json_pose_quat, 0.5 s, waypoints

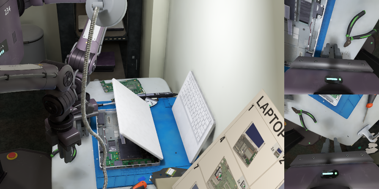R 369 -180 119, 0 0 -100, 82 -58 0, 14. L 344 36 16, 7 -12 -99, -82 -57 1, 14. Base. Camera 718 -893 916, -14 79 -59, 98 21 4
{"right": {"position": [0.369, -0.180, 0.119], "rotation": [0.002, -0.889, -0.459, 0.001], "gripper": 0.014}, "left": {"position": [0.344, 0.036, 0.016], "rotation": [0.035, 0.884, -0.462, 0.059], "gripper": 0.014}, "base": [0.000, 0.000, 0.000]}

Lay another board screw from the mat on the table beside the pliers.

{"left": {"position": [0.397, 0.035, 0.201], "rotation": [0.033, 0.904, -0.419, 0.074]}}
